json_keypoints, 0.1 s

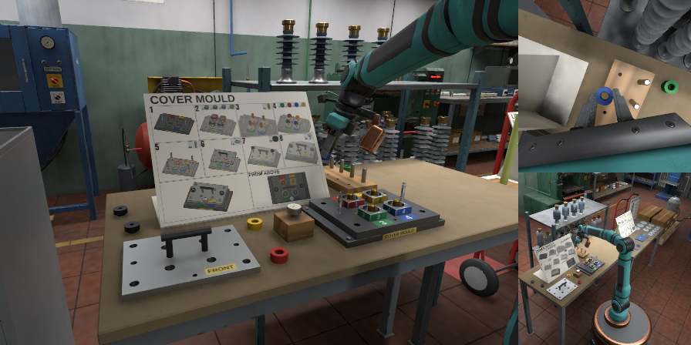R 680 -297 92, 33 11 -94, 32 -95 0, 29. Base. Camera 81 434 315, 75 -60 -30, -62 -78 1
{"arm": {"points": [640.6, -310.0, 204.7, 671.9, -273.4, 92.1, 687.5, -319.7, 92.0]}, "base": [0.0, 0.0, 0.000]}

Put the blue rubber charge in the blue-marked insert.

{"arm": {"points": [575.2, -301.6, 213.7, 609.7, -270.3, 100.8, 620.1, -315.0, 100.9]}, "base": [0.1, -0.1, 0.000]}
